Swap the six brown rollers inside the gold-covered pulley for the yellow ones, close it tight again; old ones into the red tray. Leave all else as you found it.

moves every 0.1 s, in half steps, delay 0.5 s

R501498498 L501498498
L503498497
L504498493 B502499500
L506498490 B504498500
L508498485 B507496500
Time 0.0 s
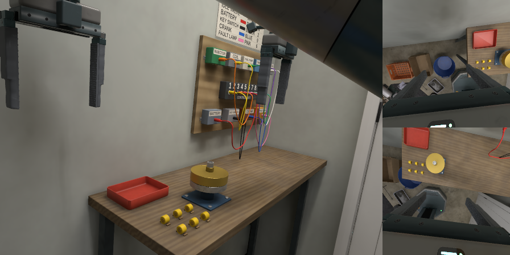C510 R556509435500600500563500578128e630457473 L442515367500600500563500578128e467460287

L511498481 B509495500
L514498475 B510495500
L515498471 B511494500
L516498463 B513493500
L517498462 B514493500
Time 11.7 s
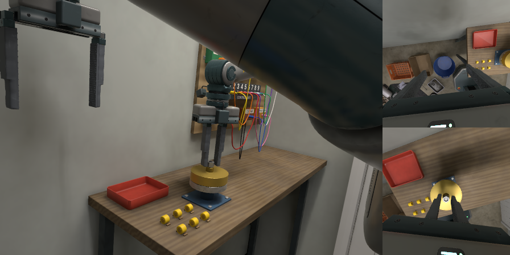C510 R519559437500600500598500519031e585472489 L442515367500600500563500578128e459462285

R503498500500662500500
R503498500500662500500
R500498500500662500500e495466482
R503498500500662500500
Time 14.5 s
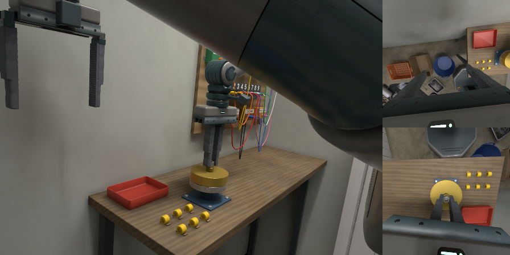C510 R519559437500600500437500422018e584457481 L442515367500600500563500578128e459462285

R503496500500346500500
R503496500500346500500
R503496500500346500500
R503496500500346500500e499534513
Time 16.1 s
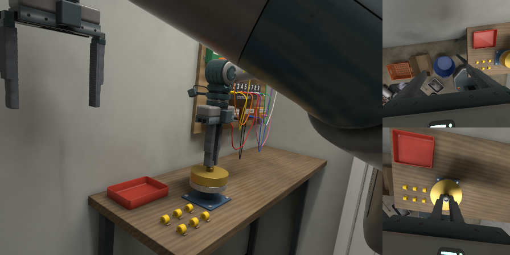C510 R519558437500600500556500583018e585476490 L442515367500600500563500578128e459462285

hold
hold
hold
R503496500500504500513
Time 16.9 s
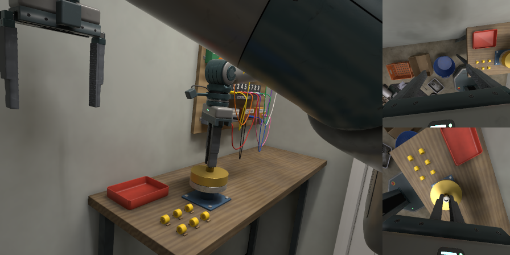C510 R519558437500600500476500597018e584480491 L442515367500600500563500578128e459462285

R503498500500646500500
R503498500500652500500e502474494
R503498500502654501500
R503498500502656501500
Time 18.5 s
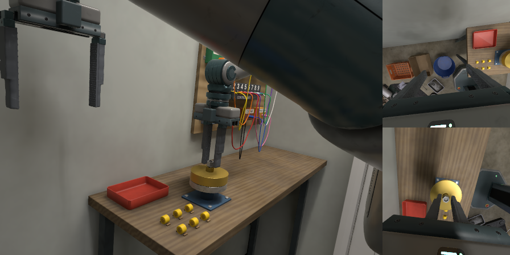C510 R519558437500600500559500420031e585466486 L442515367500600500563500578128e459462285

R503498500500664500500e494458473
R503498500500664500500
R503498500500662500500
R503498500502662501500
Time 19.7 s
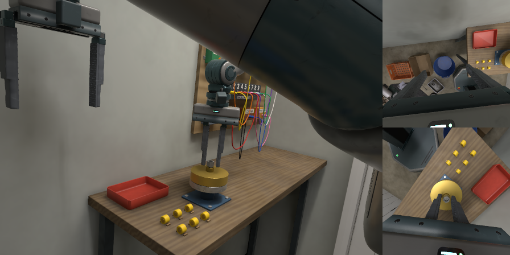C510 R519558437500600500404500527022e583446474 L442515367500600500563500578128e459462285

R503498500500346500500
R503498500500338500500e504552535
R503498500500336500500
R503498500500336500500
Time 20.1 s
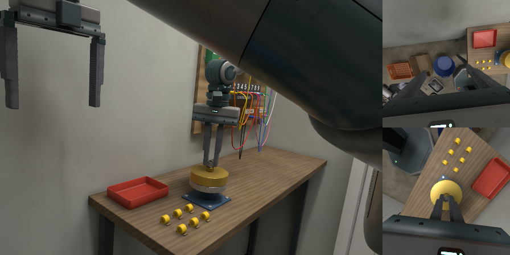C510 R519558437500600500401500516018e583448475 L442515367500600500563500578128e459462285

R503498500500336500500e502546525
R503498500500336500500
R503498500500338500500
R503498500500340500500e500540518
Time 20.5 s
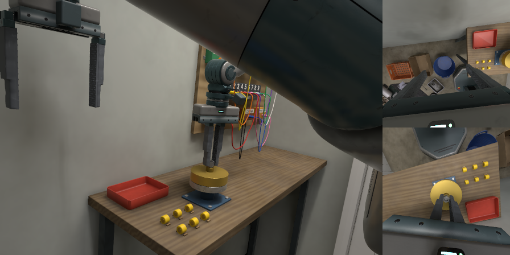C510 R519558437500600500422500437018e584455480 L442515367500600500563500578128e459462285

R503498500500342500500
R503498500500342500500
R503498500500342500500e499532513
R503498500500342500500
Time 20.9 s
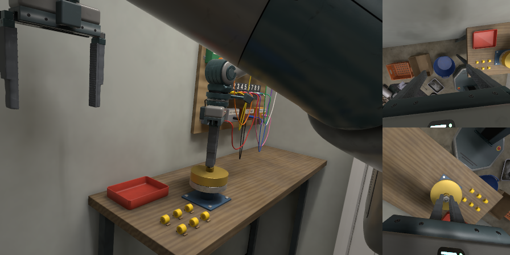C510 R519558437500600500499500400018e584462484 L442515367500600500563500578128e459462285

R503498500500342500500
R503498500500344500500
R503498500500344500500e499528510
R503498500500342500500
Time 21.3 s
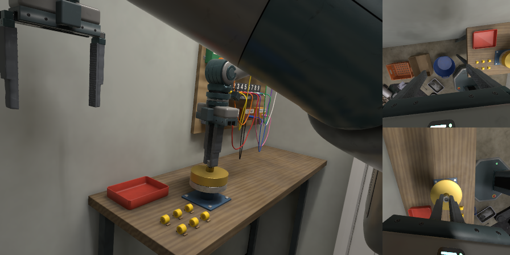C510 R519558437500600500567500426018e585467486 L442515367500600500563500578128e459462285

R503498500502342501500
R503498500500342500500e498530509
R503498500500342500500
R503498500500342500500e498524506
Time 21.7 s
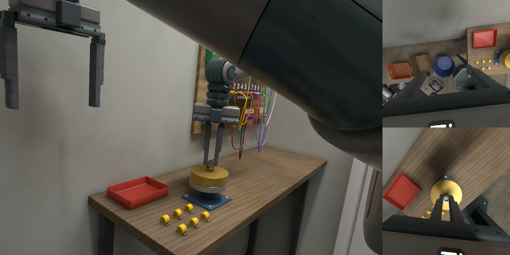C510 R519558437500600500599500511018e585473489 L442515367500600500563500578128e459462285

R503498500500342500500
R503498500500348500500
R503498500500386500500
R503498500500432500500
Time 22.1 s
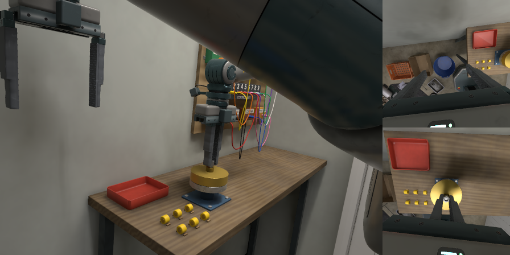C510 R519558437500600500566500576018e585476490 L442515367500600500563500578128e459462285

R503498500502470501500
hold
hold
hold
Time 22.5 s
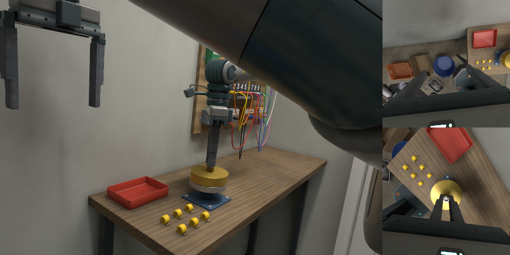C510 R519558437500600500481500598018e584481491 L442515367500600500563500578128e459462285

R503498500500504500513
R503498500500514500500e498496499
R503498500500552500500
R502498501500596500500e501480496
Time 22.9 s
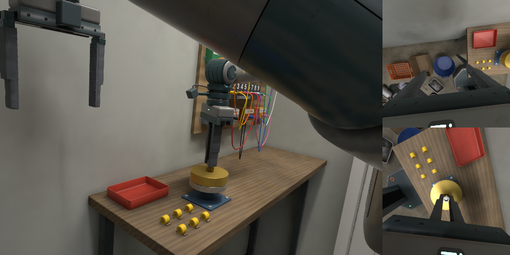C510 R519558437500600500468500595018e584481491 L442515367500600500563500578128e459462285

R502498501500632500500
R503498500500652500500
R503498500500658500500e500478494
R503498500500662500500
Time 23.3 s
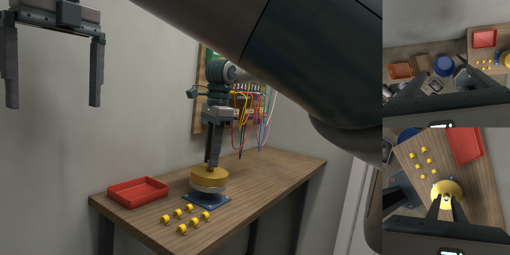C510 R519558437500600500475500597031e584481491 L442515367500600500563500578128e459462285

R503498500502662501500
R503500500502662501500e499474492
R503498500500662503500
R503498500499662502500e501470490
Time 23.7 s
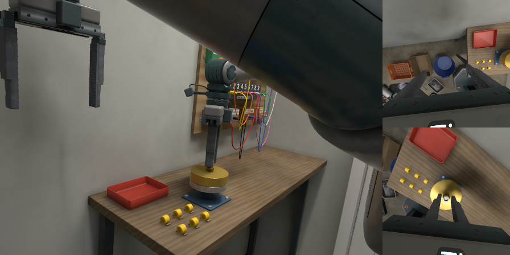C510 R519558437500600500547500588031e585477490 L442515367500600500563500578128e459462285

R503498500499662502500
R503498500499662502500
R503498500500662500500e496470486
R501498498500662500500
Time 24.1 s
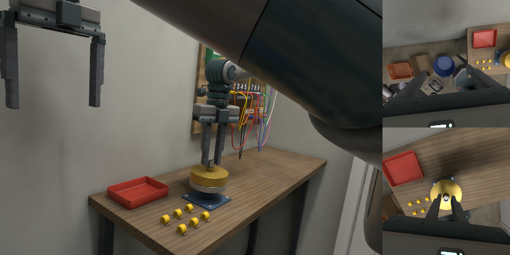C510 R519558438500600501595500531031e584474489 L442515367500600500563500578128e459462285

R501498498500662500500e496464483
R502498501499662502500
R502500501499662502500e497464482
R503498500499662502500
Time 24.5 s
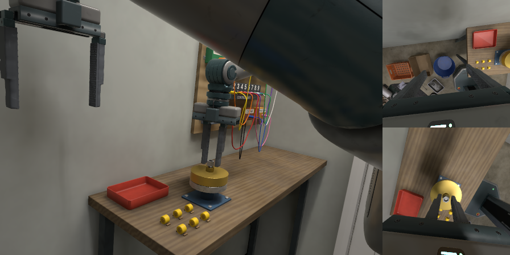C510 R519558438500600500579500438031e585468487 L442515367500600500563500578128e459462285

R503500500500662500500
R503498500500664500500
R503498500500664500500e491458471
R502498501500662500500
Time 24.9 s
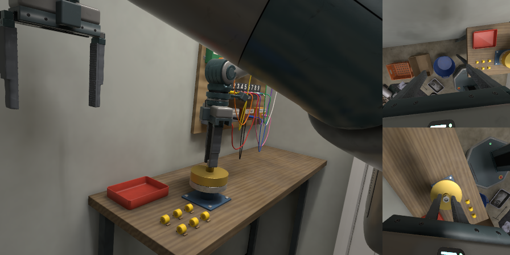C510 R519558437500600500503500400031e585463485 L442515367500600500563500578128e459462285

R503498500500662500500
R503498500500656500500
R503498500500618500500e491464471
R503498500500570500469
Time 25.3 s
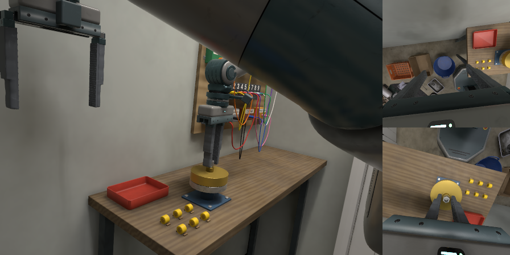C510 R519558437500600500433500426031e584458482 L442515367500600500563500578128e459462285

R503498500500528500500
R502498501500498500500
R503498500500452500500
R503498500500404500500
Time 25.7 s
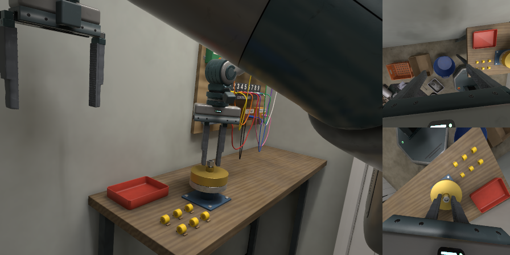C510 R519558437500600500400500502031e583451477 L442515367500600500563500578128e459462285

R503498500500366500500
R503498500500346500500e504550532
R503498500500340500500
R503498500500338500500
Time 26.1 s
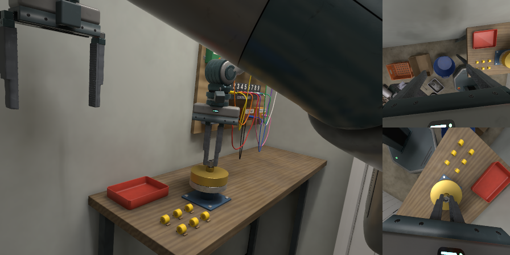C510 R519558437500600500401500516018e583448475 L442515367500600500563500578128e459462285

R503498500500336500500e503546527
R503498500500336500500
R503498500500336500500
R503498500500336500500e501538520
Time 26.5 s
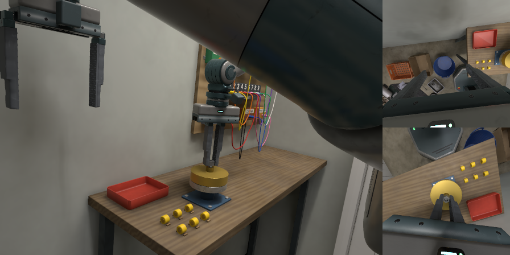C510 R519558437500600500417500444018e584455480 L442515367500600500563500578128e459462285

R503498500500336500500
R503498500500336500500
R503498500500338500500
R503498500500340500500e499534513
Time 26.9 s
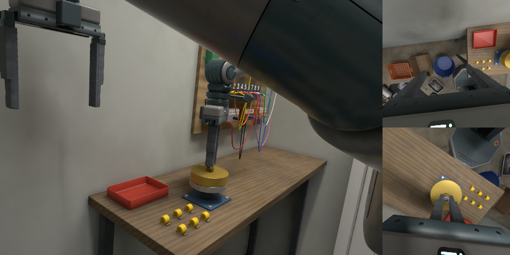C510 R519558437500600500490500400018e584462484 L442515367500600500563500578128e459462285

R503496500500342500500
R503496500500344500500
R503496500500344500500e499530510
R503496500500344500500
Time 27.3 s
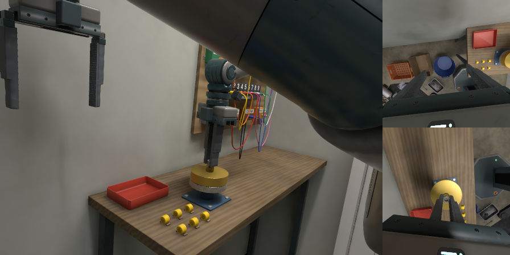C510 R519558437500600500570500429018e585468487 L442515367500600500563500578128e459462285

R503496500500344500500
R503496500500344500500e501524508
R503496500500344500500
R503496500500344500500
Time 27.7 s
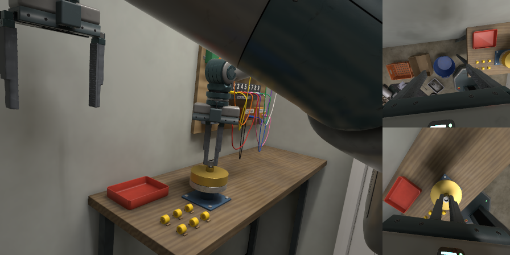C510 R519558437500600500600500505018e585473489 L442515367500600500563500578128e459462285

R503496500500344500500e498524506
R503496500500344500500
R503496500500362500500
R503496500500404500500
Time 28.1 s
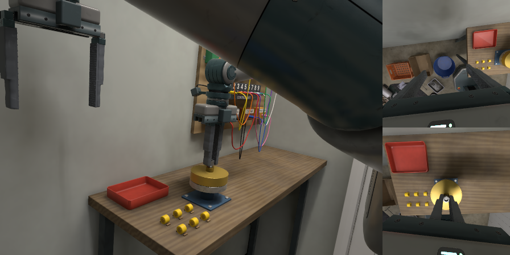C510 R519558437500600500570500571018e585476490 L442515367500600500563500578128e459462285

hold
hold
hold
hold
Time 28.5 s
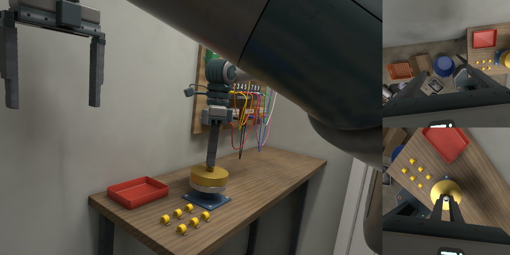C510 R519558437500600500495500600018e585479491 L442515367500600500563500578128e459462285

hold
R504496501500504500513
R504496501500514500500
R503496500500554500500e500488497
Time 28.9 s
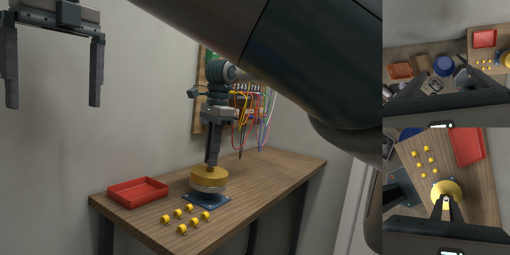C510 R519558437500600500464500593018e585482491 L442515367500600500563500578128e459462285

R503500500500596500500
R501500498500630500500
R503500500500646500500e498478493
R503500500500652500500
R503498500500654500500
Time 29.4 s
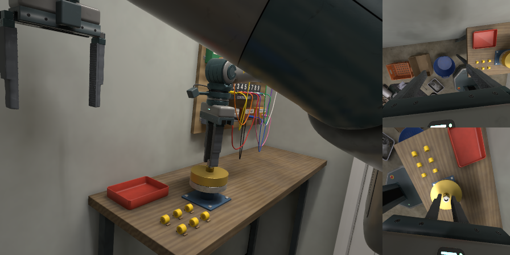C510 R519557438500600500467500595031e585481491 L442515367500600500563500578128e459462285

R503498500500656500500e498478493
R503498500499656502500
R503498500499658502500e501470490
R503498500500658500500
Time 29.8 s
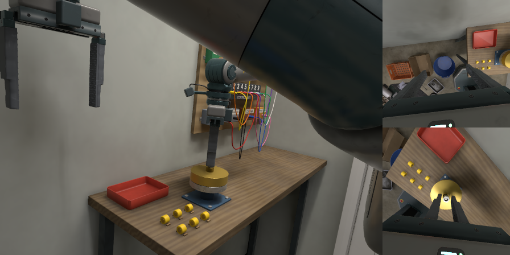C510 R519558437500600500522500597031e585479490 L442515367500600500563500578128e459462285

R503498500500660500500
R502498501500662500500
R503500500500664500500e498470487
R503498500500664500500
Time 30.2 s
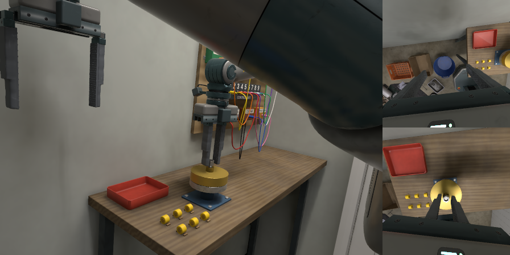C510 R519558437500600500592500540031e585474489 L442515367500600500563500578128e459462285

R503498500502664501500
R503498500502662501500
R503498500500662503500e496466483
R503498500499662502500
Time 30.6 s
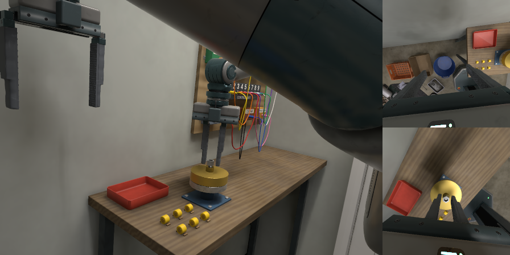C510 R519558437500600500594500466031e585470488 L442515367500600500563500578128e459462285

R501498498499662502500e496460478
R501498498500664500500
R502498501500664500500
R502498501500664500500e492456472
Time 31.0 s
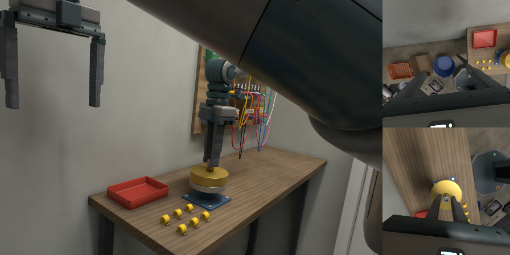C510 R519558437500600500523500403031e585464485 L442515367500600500563500578128e459462285

R503500500500662500500
R503498500500662500500
R503498500500632500500
R503498500500586500469
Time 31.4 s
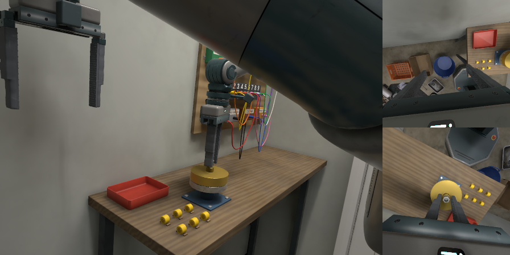C510 R519558437500600500450500414031e584459483 L442515367500600500563500578128e459462285

R502498501500538500500
R504500501500508500500
R504500501500466500500
R504498501502416501500e503526518
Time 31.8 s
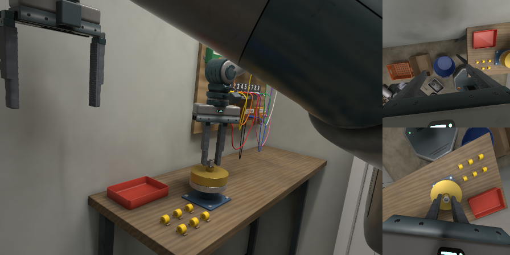C510 R519558437500600500400500494031e583450477 L442515367500600500563500578128e459462285

R504498501500374500500
R504498501500348500500
R502498501500338500500e502552531
R502498501500336500500
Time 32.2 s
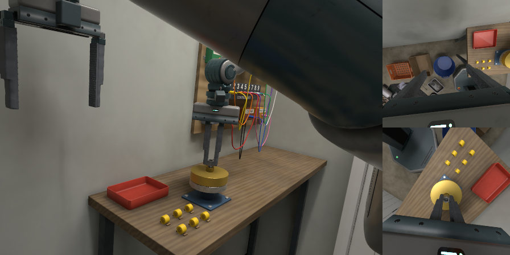C510 R519558437500600500402500519018e583449476 L442515367500600500563500578128e459462285

R502498501500336500500e502544525
R502498501500338500500
R502498501500340500500
R502498501500342500500e501540520
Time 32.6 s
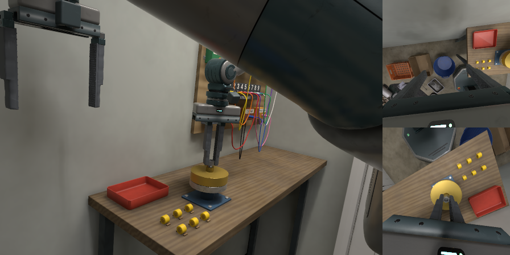C510 R519558437500600500410500457018e584455480 L442515367500600500563500578128e459462285

R503498500500342500500
R503498500500342500500
R503498500500342500500e499534513
R503498500500342500500
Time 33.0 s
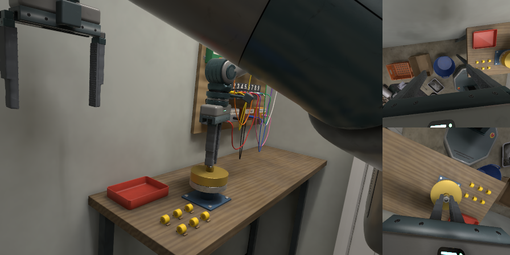C510 R519558437500600500466500406018e584460483 L442515367500600500563500578128e459462285

R503498500500342500500
R503498500500342500500e496534510
R503498500500342500500
R503498500500342500500e498528509
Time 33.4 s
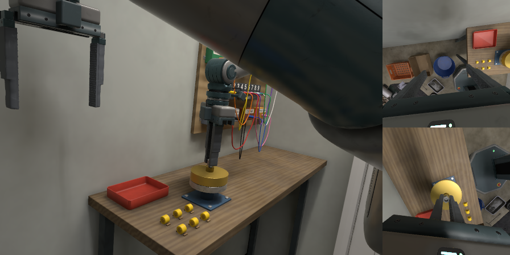C510 R519558437500600500548500412018e585466486 L442515367500600500563500578128e459462285

R503498500500342500500
R503498500500342500500
R503496500500348500500e499526507
R503494500500384500500
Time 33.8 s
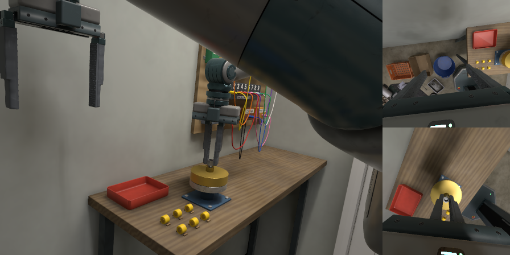C510 R519558438500600500598500478018e585471488 L442515367500600500563500578128e459462285

R503490500
R503492500500470500500
R503494500
hold
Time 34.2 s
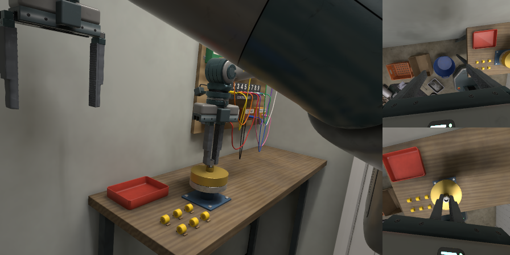C510 R519557438500600500574500567018e585477490 L442515367500600500563500578128e459462285

hold
hold
R503486500
R506476500
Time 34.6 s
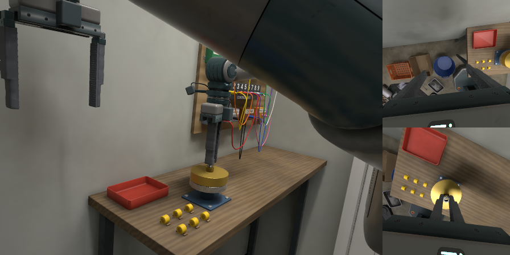C510 R519557437500600500543500590018e585477490 L442515367500600500563500578128e459462285

R521466503500502500500
R546466508500504500500
R583472514500510500500
R615486521500516500500e596490536
R635504525500520500500e613500540
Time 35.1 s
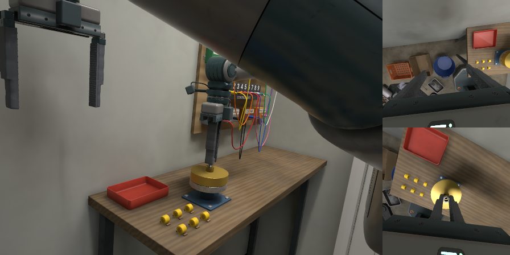C510 R519556438500600500542500591018e585477490 L442515367500600500563500578128e459462285

R636526526498524499500e615514539
R610560519498524499500e587538534
R577598512498524499500e549562526
R543626506500522497500e511576520
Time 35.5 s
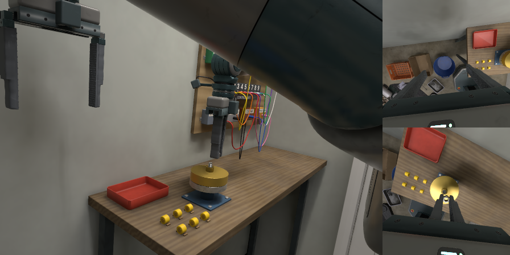C510 R526551439500600500545500590018e594474493 L442515367500600500563500578128e459462285

R520636501501520498500e491580516
R508626499500516500500e485578511
R504606498e482568505
R503576500
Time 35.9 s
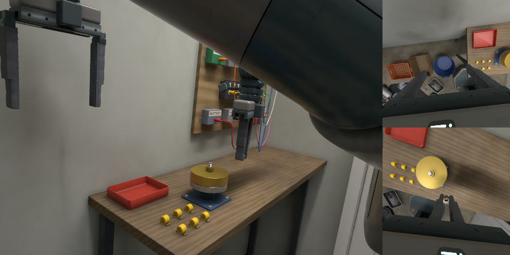C510 R546556443499600500555500583018e609478499 L442515367500600500563500578128e459462285

R503550500
R501528498
hold
hold
